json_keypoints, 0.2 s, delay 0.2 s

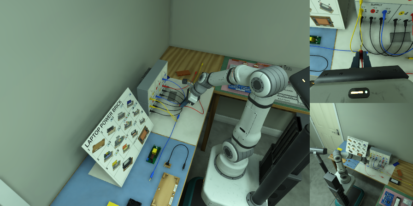R 390 -203 131, 49 8 -87, 16 -99 0, 10. Base. Camera 225 673 965, 27 -68 -68, -94 -35 -1
{"arm": {"points": [330.6, -212.7, 235.4, 387.6, -188.7, 131.4, 392.3, -218.0, 131.5]}, "base": [0.0, 0.0, 0.000]}

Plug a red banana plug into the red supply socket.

{"arm": {"points": [418.1, -229.5, 262.5, 478.6, -219.9, 158.8, 478.3, -239.9, 158.7]}, "base": [-0.1, 0.0, 0.000]}
